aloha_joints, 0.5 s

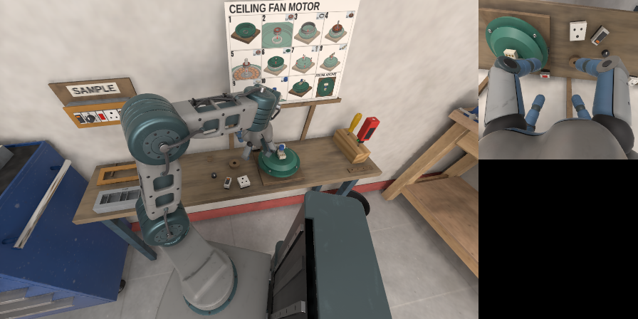R joints 33 104 7 101 -35 57 -86, 12 -441 205, 10 -34 -94, 94 -27 19, 89, tips 0 -54 158, 54 0 157, 0 54 157, -55 0 158. Torso joints 511. Base. Head -78 48. Camera -43 86 702, 14 -66 -74, -98 -21 0
[0.569, 1.812, 0.114, 1.767, -0.618, 1.001, -1.509, 0.56, 0.000, -0.054, 0.158, 0.054, 0.000, 0.157, 0.000, 0.054, 0.157, -0.055, 0.000, 0.158, 0.511, 0.000, 0.000, 0.000, -1.360, 0.831]

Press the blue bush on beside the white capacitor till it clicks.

[0.552, 1.902, 0.025, 1.866, -0.823, 1.022, -1.435, 0.56, 0.000, -0.054, 0.158, 0.054, 0.000, 0.158, 0.000, 0.054, 0.157, -0.055, 0.000, 0.158, 0.511, 0.000, 0.000, 0.000, -1.358, 0.831]
